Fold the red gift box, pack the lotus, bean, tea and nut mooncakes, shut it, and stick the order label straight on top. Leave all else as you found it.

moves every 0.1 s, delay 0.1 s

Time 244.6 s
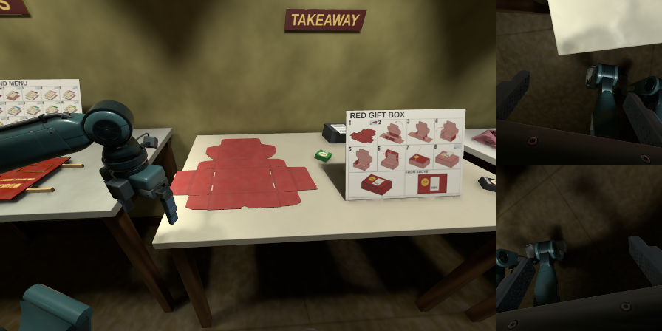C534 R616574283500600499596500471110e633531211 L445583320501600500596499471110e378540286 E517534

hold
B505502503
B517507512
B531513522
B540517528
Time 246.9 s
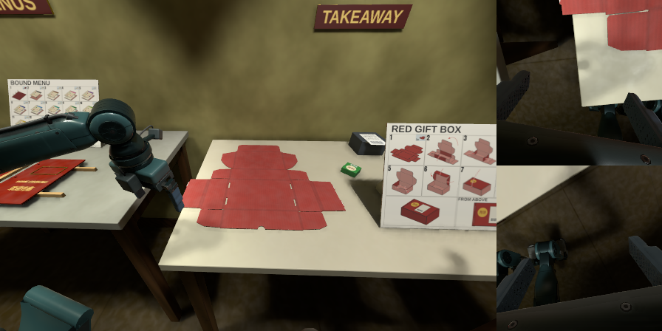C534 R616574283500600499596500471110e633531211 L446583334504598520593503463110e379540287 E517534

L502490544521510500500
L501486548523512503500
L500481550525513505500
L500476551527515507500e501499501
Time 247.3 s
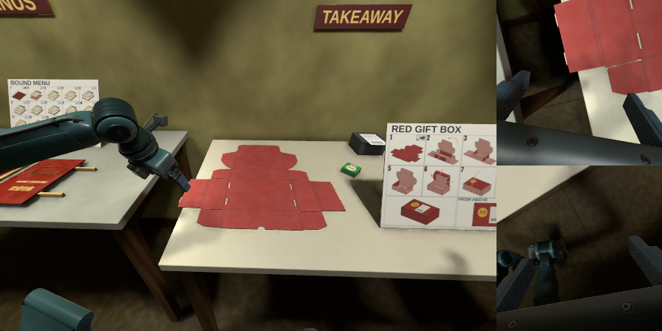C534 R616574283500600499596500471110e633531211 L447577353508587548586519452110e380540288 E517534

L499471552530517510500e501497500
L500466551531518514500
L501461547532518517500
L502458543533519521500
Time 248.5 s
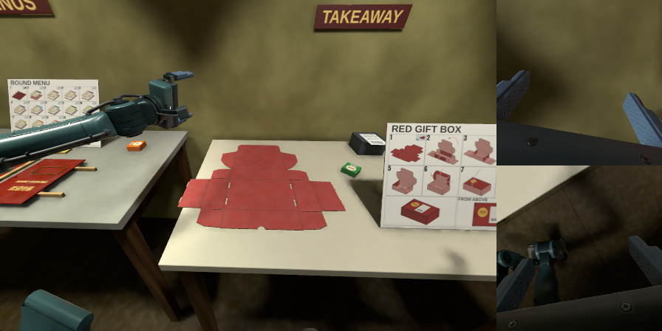C534 R616574283500600499596500471110e633531211 L461531393544494590465591523110e382540292 E517534

L542500486535520549500
L543512482536521551500
L540523481535521552500
L535533482534521552500
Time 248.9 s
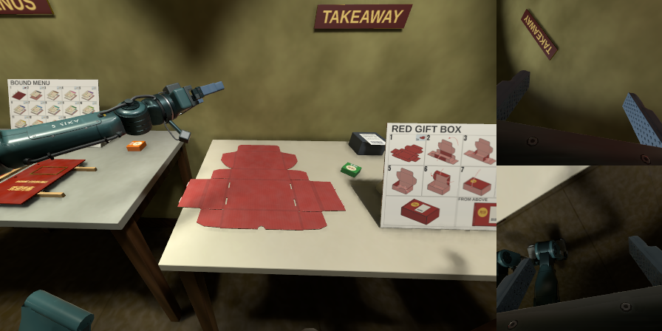C534 R616574283500600499596500471110e633531211 L478533386573496568435524572110e385538296 E517534

L527541484534522552500e510498512
L518548487532522550500e510502512
L508550491529522548500e510499511
L499549494527522548500e511499512
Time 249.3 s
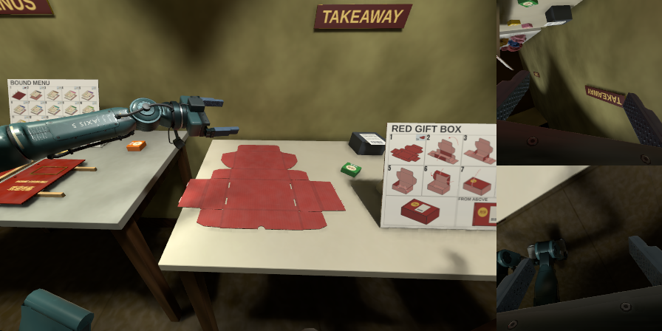C534 R616574283500600499596500471110e633531211 L488552380584528547474446580110e390537302 E517534

L489547499524521546500
L481544503522520544500
L476539507519519542500e510498509
L472533509516517539500e510500509
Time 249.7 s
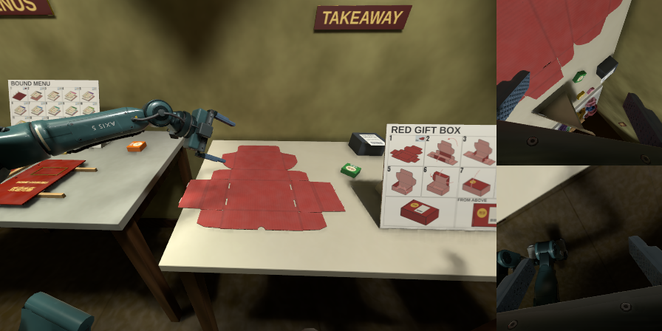C534 R616575283500600499596500471110e633531211 L482572380566564540541426553110e394537306 E517534

L470528510513515537500e509501508
L469520510511514534500e508500507
L470515511508512531500e509497507
L472510510506510527500e508497506
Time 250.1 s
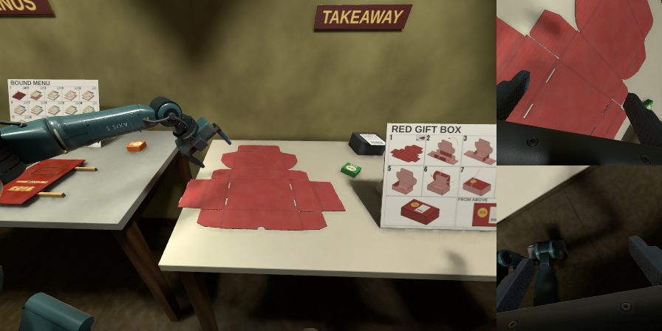C534 R616574283500600499596500471110e633531211 L469582385535584542583452526110e398537309 E517534

L474506509505508524500e506500505
L477504507504507521500e505501504
L481503507503505518500e505501504
L485501505502504513500
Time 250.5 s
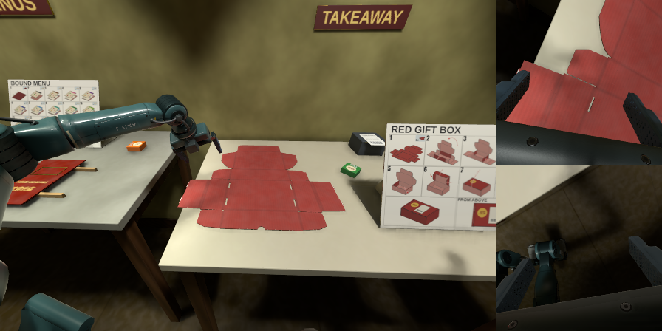C534 R616574283500600499596500471110e633531211 L459585388511588545597481513110e400537311 E517534

L489499503501503509500
L493500502501501506500
L497500501
hold
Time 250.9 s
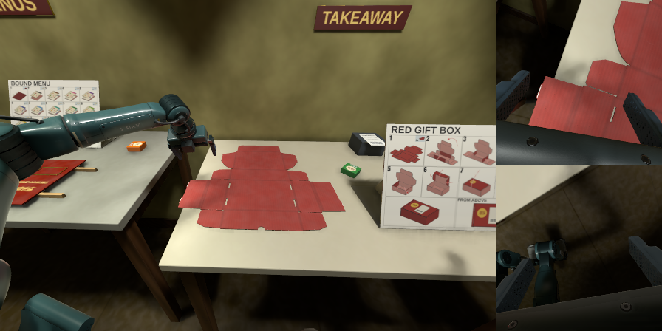C534 R616575283500600499596500471110e633531211 L455585390501588547599493509110e401537311 E517534

L500500500500500500500
hold
hold
R489503513503500500500 L500503501
R473506530507499499485 L500506503500500500489
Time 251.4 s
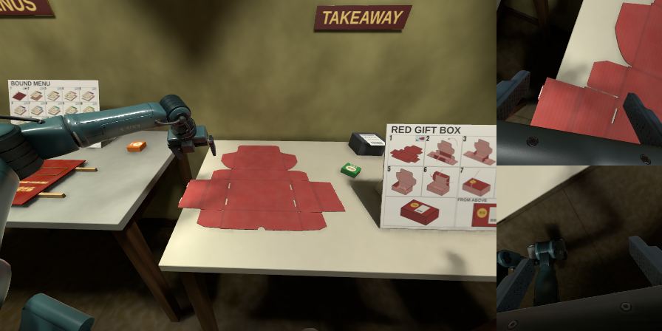C534 R615575284500600500596500471110e633530212 L454585390501588547599494510110e401537311 E517534

R462508541510498499500 L500509504
R460508543511498499475 L500509505500500500479
R461508542511498499500 L500508504
R462508543511498499479e489483537 L500508504500500500469
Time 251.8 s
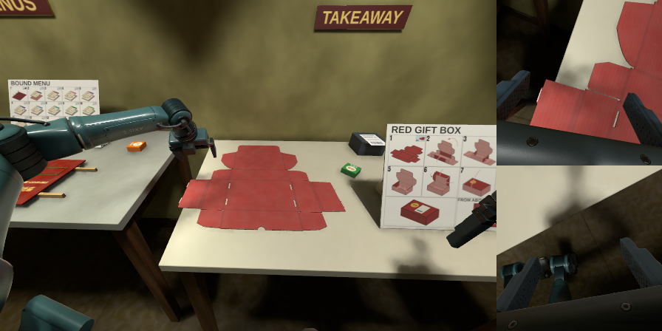C534 R600578300501599513596502474083e631524226 L455588392501588547599494510110e402538312 E517534

R462509544511498499500 L500509504
R465508544511499499481 L500509504500500500470
R468509545511499500500 L500508504
R471510547511498500481 L500508505500500500478
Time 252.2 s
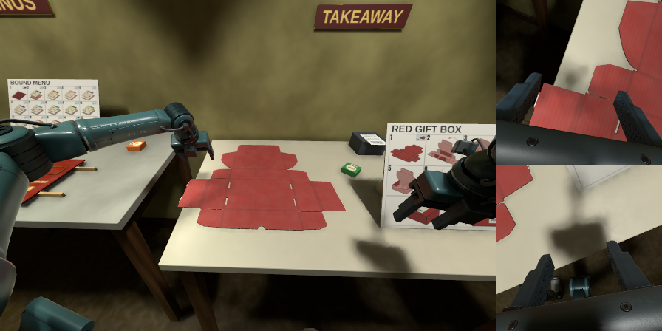C534 R584582318502596528597505476054e624518243 L455591393501588547599494510077e403540313 E517534

R475511548510498499500 L500509505
R478511549510499499484e480501537 L500509504500500500486
R482512550510499499500e479503535 L501509504
R486512550510499499492e479507533 L500508504500500500488
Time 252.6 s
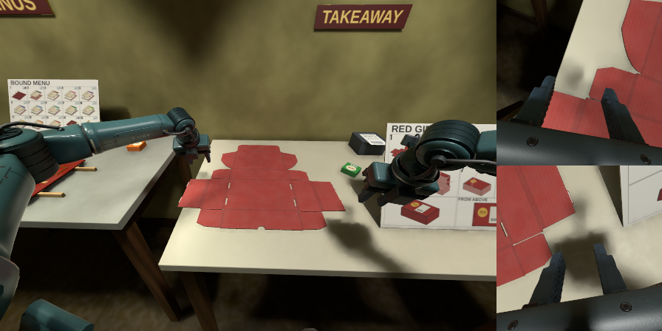C534 R574587338502591541598507479028e616519259 L455595395501588547599494509050e404541314 E517534

R489513551509499499500e479512532 L500508504
R492514553509499499494e478515531 L500509504500500500488
R497515554509499499500e478518528 L500509504
R500516555509499499495e476522528 L500508504500500500489
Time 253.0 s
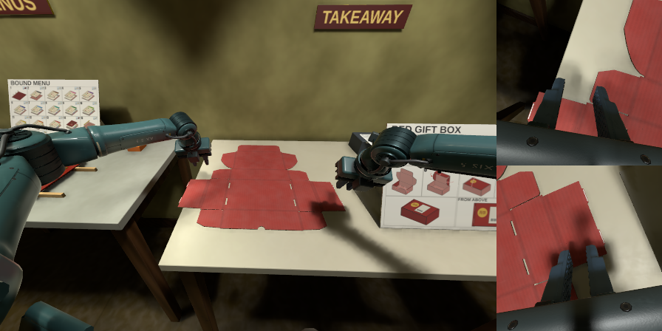C534 R569593360502585552598508482016e606525273 L455599397501588547599494510029e406542315 E517534

R502516555508499499500e475526526 L501508504
R504516555508499499489e471528527 L500509504500500500480
R504516554508499499500 L500509504
R504515552508499499500 L500508504
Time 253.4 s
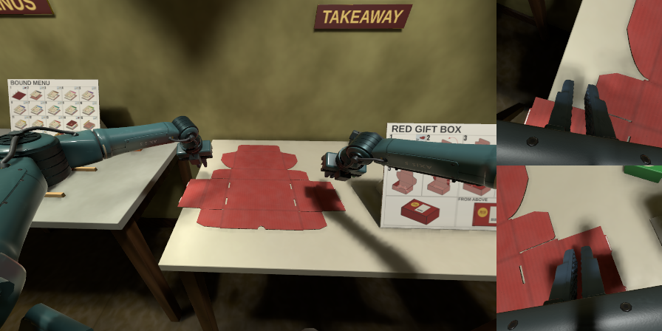C534 R569600383502579561598509485000e594537284 L455603399501588547599494510006e407544316 E517534

R504512540507499499500 L500505503
R504506519 L500503502
R503500505
hold
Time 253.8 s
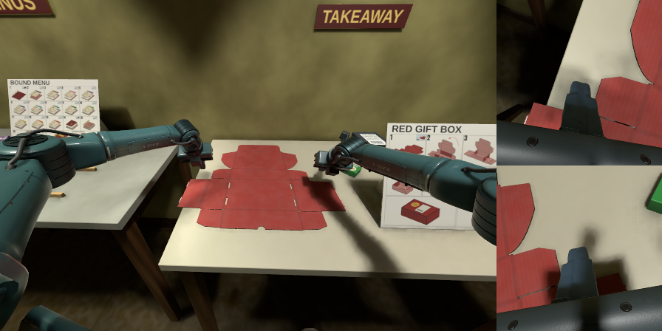C534 R569604396501575567599510487000e586545288 L455605400501588547599494510000e408544316 E517534

hold
hold
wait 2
R501500500
hold
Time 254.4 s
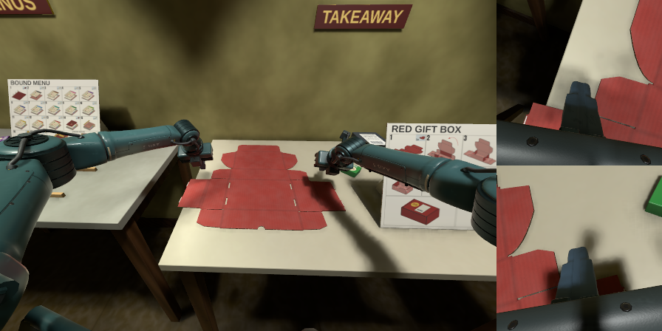C534 R570604396502574567599510487000e586544288 L455604400501588547599494510000e408544316 E517534

hold
hold
R496515500 L498514499
R492529500 L496527498
R493531500 L496528499
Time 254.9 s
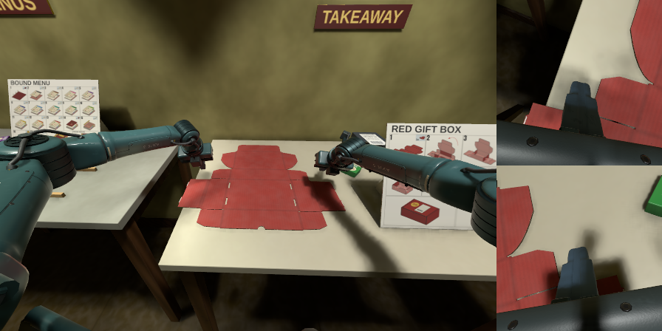C534 R569608396502574567599510487000e584548289 L454608400501588547599494510000e408547316 E517534

R498520501 L499517500
R500510500 L501508499
R500507500
hold
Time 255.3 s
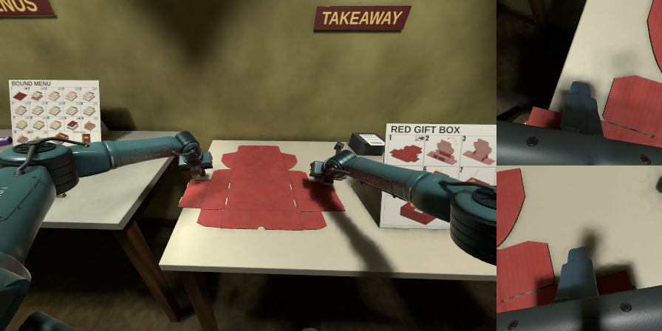C534 R568613397502574568599510487000e583551290 L454613400501588548599493510000e408548317 E517534

hold
R500505492 L501506493
R499503483 L501505486
R498503471 L501503477
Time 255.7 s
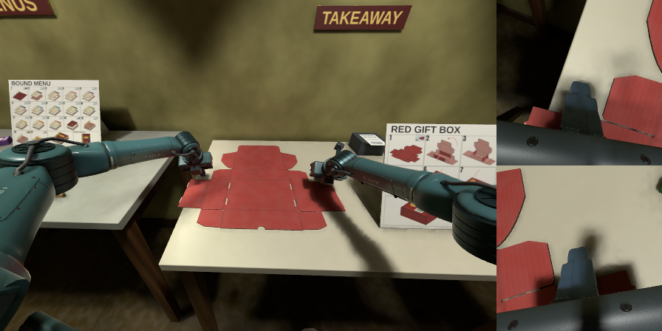C534 R568613395502573568599510487000e586548288 L454613399501587548599493510000e406548315 E517534

R497502464 L500503471
R497502461 L499503469
R497503462 L498503468
R497503462499500500500 L498503467e484495488
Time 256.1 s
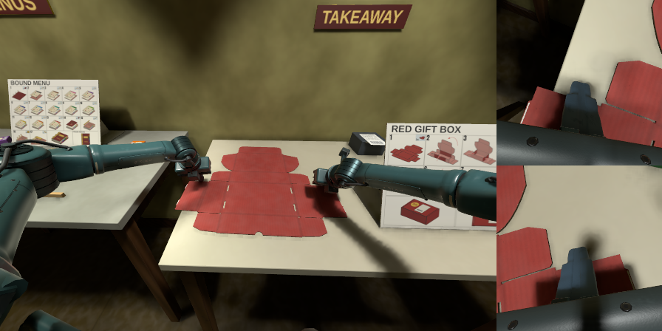C534 R567613381502574568599510487000e598540282 L454613388501588548599493510000e399547311 E517534

R497503461 L498503467
R498503461 L498503467
R498504461 L498503467
R498504461 L498503467
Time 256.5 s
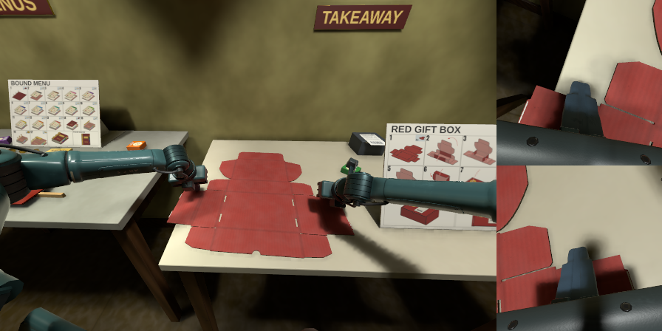C534 R566613365502574568599509487000e608538274 L453613375501588548599493510000e393546305 E517534

R497504461e516496484 L498503467
R497504461 L498503467
R497504460 L498503466
R498504461 L499503466
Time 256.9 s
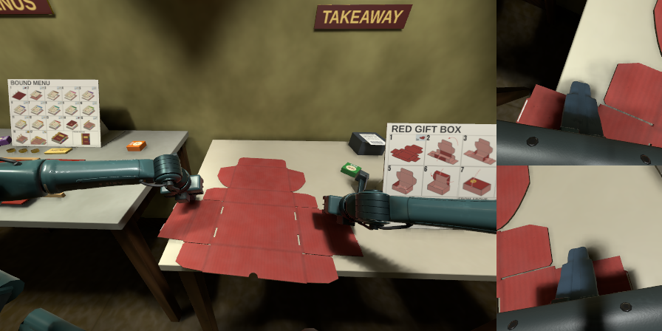C534 R565613349502574568599509487000e615537267 L452612362501588548599493510000e387546299 E517534

R498503461 L499503466
R497503461 L498503467
R497503462 L498503468
R498503473 L499503478
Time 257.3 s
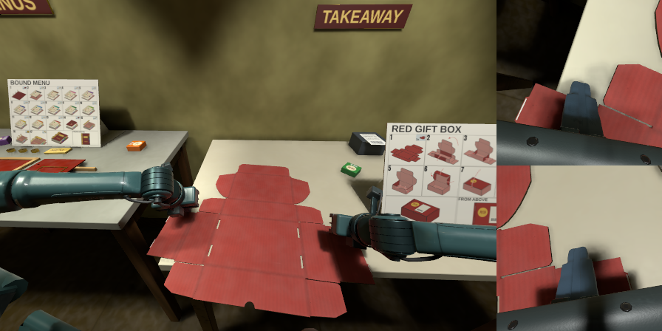C534 R564613333502574567599509487000e620538260 L451612349501588548599493510000e383547294 E517534

R500503484
hold
R499501497499500500510 L500500499
R494489497498500500507 L500488502497499499500
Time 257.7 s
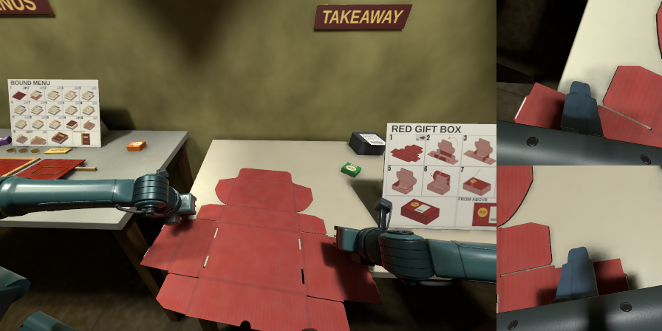C534 R564613328502574567599510487000e621539258 L451612345501588548599493510000e382547293 E517534

R487477495497500500520e493479506 L501475506495497496500
R475479489495500499500 L502476507493494493500
R465493481493500499527 L502487507490492491500
R458501476493500500500 L502494507488490490500
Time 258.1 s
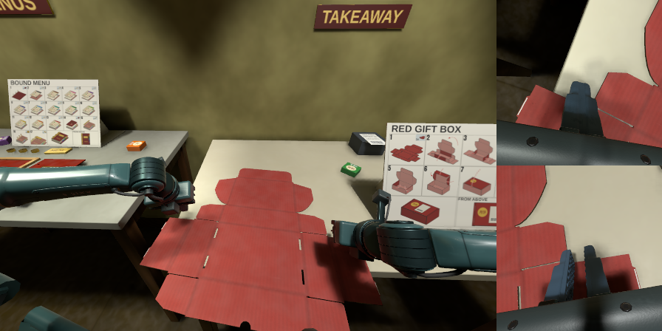C534 R556606324502578563599508486023e616532264 L452605347505591541598488516000e382544293 E517534

R457503474493500500524 L503495507488490490500
R457503473493500499500 L503496506488490489500
R457504474492500499522 L502497506489490489500
R456504474492500500500 L502497506488489489500
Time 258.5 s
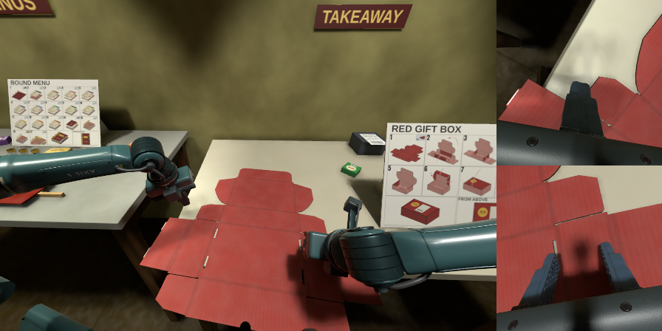C534 R538607313504584555599505486056e603532277 L453603350514596525591477534000e383544294 E517534

R456504474492500500523 L502497506488489489500
R457503474493500500500 L502497506488490490500
R457503473493500500522 L502497506488490490500
R457503473492500500500 L502497506488490489500
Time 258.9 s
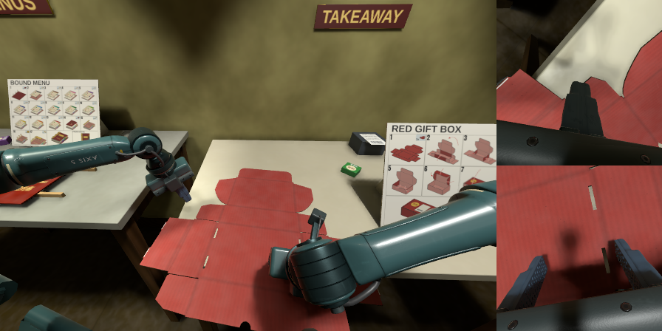C534 R520608302504589545599503485087e586535288 L454601352526596511581472552000e385544296 E517534

R457503474492500499518 L502498506488490489500
R461503476493500499500 L502497506489490490500
R474502484496500500500 L502497506489490490500e502497504
R490501493498500501500 L502498504493494494500
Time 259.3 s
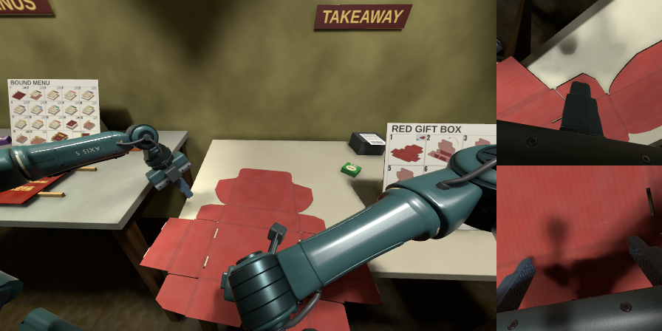C534 R503610291506593536599500485110e569538293 L455600355540591499567471568000e386544297 E517534

L501499502498498498500
hold
R500500501
hold
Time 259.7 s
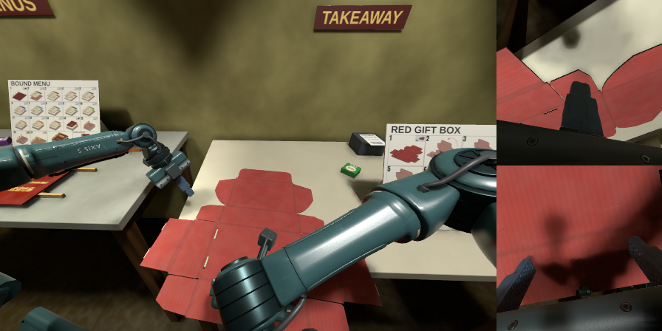C534 R502610290505594535599500484110e569539293 L455600356544590497564471572000e386545297 E517534

R501500502 L501500501 B498500500
R502500505 L501500504 B496500500
R502500507 L502500507 B493500499
R503500510 L502500509 B490500499
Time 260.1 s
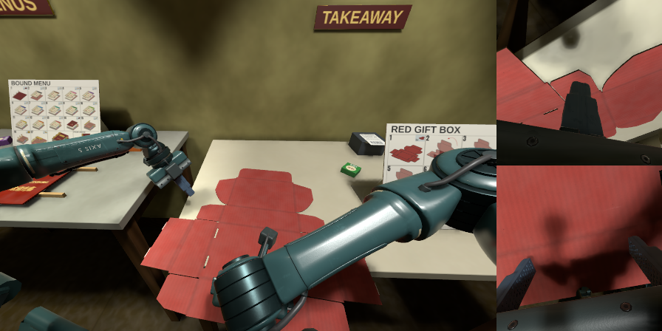C534 R503610292505594535599501485110e570538292 L455600357544590497564471572000e387545298 E517534

R504500511 L503500511 B488500499
R504499513 L504500513 B486500499
R504500514500499500500 L504500514 B485501499
R504500514 L504500513 B485501499
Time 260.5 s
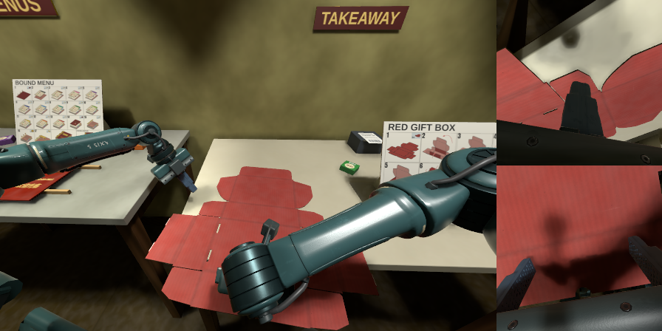C534 R504610297505594535599501485110e572538291 L457600362544590497564471571000e390545302 E517534

R504500514 L503500513 B486501499
R505500514 L504501513500499500500 B486500499
R504500512 L504501512 B487500499
R503500510 L502500510 B489500500
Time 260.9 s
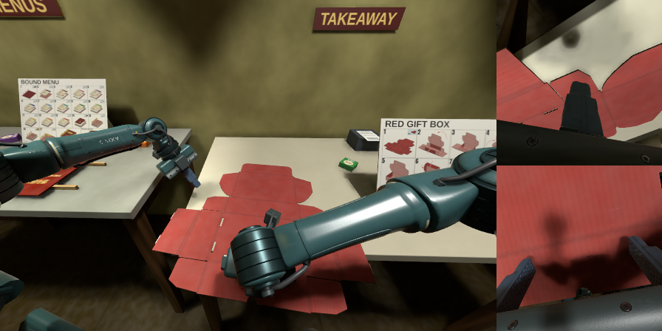C534 R506611302505594535599501486110e575538290 L458600367544590497563471572000e394545306 E517534

R502500508 L502500508 B492500500
R502500506 L501501506 B495500500
L501500503
hold
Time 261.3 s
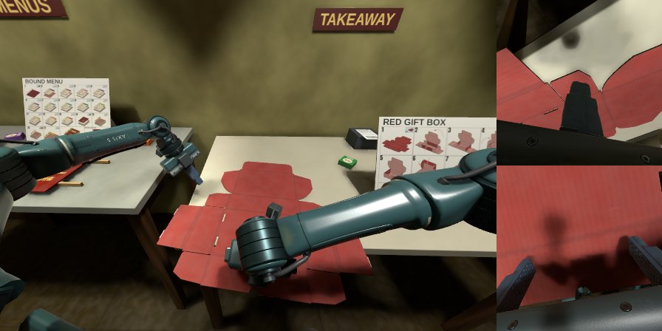C534 R507610305505594535599501485110e576537291 L459600370544590497563471572000e396546308 E517534

hold
hold
hold
R500500500 L503503503495496496500
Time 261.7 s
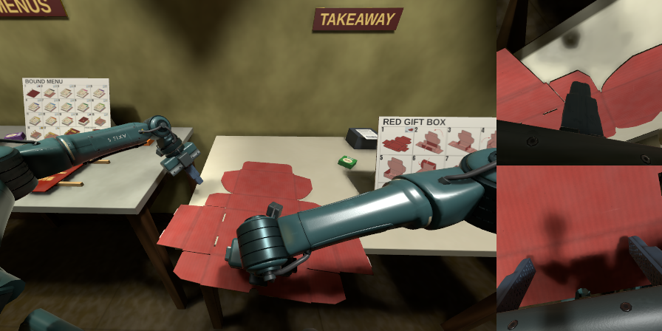C534 R507610305504594535599501485110e576537291 L459600370544590498563471572000e396545308 E517534

L505506507490491491500
L506508509488490489500
L506508508488490489500
L507507508488489489500
